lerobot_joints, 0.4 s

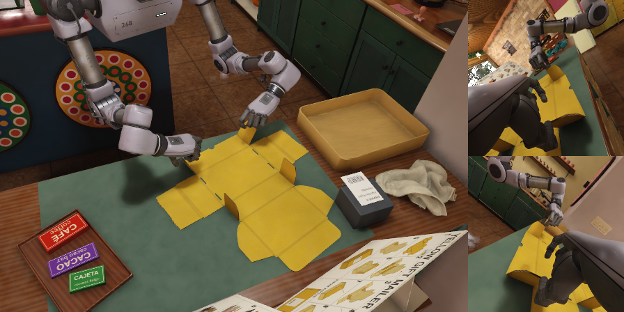R joints 8 -4 116 51 -102 -58, 435 -83 70, 7 30 -95, 18 93 31, 22, tips 16 21 106, 23 73 110, 5 44 74, -11 40 66, -27 38 60. L joints 8 15 113 70 -96 -56, 440 167 68, 5 -30 -95, -15 94 -30, 23, tips 16 -21 106, 23 -73 110, 5 -44 74, -11 -40 66, -27 -38 60. Torso joints 492. Base. Camera 1093 -499 888, -51 47 -72, 63 77 5
{"right_j1.pos": 7.6, "right_j2.pos": -4.0, "right_j3.pos": 116.5, "right_j4.pos": 50.9, "right_j5.pos": -102.2, "right_j6.pos": -57.7, "right_grip.pos": 23, "right_thumb_x.pos": 15.7, "right_thumb_y.pos": 21.3, "right_thumb_z.pos": 106.4, "right_index_x.pos": 23.3, "right_index_y.pos": 73.1, "right_index_z.pos": 110.0, "right_middle_x.pos": 5.0, "right_middle_y.pos": 43.7, "right_middle_z.pos": 74.0, "right_ring_x.pos": -11.3, "right_ring_y.pos": 40.4, "right_ring_z.pos": 65.7, "right_little_x.pos": -27.0, "right_little_y.pos": 37.7, "right_little_z.pos": 59.8, "left_j1.pos": 8.4, "left_j2.pos": 15.5, "left_j3.pos": 113.3, "left_j4.pos": 69.8, "left_j5.pos": -95.6, "left_j6.pos": -56.3, "left_grip.pos": 24, "left_thumb_x.pos": 15.6, "left_thumb_y.pos": -20.7, "left_thumb_z.pos": 106.4, "left_index_x.pos": 23.3, "left_index_y.pos": -73.1, "left_index_z.pos": 109.9, "left_middle_x.pos": 5.0, "left_middle_y.pos": -43.6, "left_middle_z.pos": 74.3, "left_ring_x.pos": -11.3, "left_ring_y.pos": -40.1, "left_ring_z.pos": 66.3, "left_little_x.pos": -27.1, "left_little_y.pos": -37.8, "left_little_z.pos": 59.5, "t1.pos": 492.0, "forward.pos": 0.0, "left.pos": 0.0, "turn_left.pos": 0.0}

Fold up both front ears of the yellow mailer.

{"right_j1.pos": 7.1, "right_j2.pos": -4.4, "right_j3.pos": 115.9, "right_j4.pos": 51.2, "right_j5.pos": -101.5, "right_j6.pos": -58.1, "right_grip.pos": 21, "right_thumb_x.pos": 16.2, "right_thumb_y.pos": 23.1, "right_thumb_z.pos": 107.5, "right_index_x.pos": 23.4, "right_index_y.pos": 73.2, "right_index_z.pos": 110.0, "right_middle_x.pos": 5.0, "right_middle_y.pos": 43.7, "right_middle_z.pos": 74.1, "right_ring_x.pos": -11.4, "right_ring_y.pos": 40.4, "right_ring_z.pos": 65.8, "right_little_x.pos": -27.1, "right_little_y.pos": 37.6, "right_little_z.pos": 59.8, "left_j1.pos": 7.6, "left_j2.pos": 15.0, "left_j3.pos": 113.2, "left_j4.pos": 70.2, "left_j5.pos": -94.6, "left_j6.pos": -56.8, "left_grip.pos": 20, "left_thumb_x.pos": 16.6, "left_thumb_y.pos": -23.5, "left_thumb_z.pos": 107.6, "left_index_x.pos": 23.3, "left_index_y.pos": -72.6, "left_index_z.pos": 109.7, "left_middle_x.pos": 5.0, "left_middle_y.pos": -43.6, "left_middle_z.pos": 73.9, "left_ring_x.pos": -11.3, "left_ring_y.pos": -39.7, "left_ring_z.pos": 66.1, "left_little_x.pos": -27.1, "left_little_y.pos": -37.8, "left_little_z.pos": 59.8, "t1.pos": 490.7, "forward.pos": -0.1, "left.pos": 0.0, "turn_left.pos": 0.0}
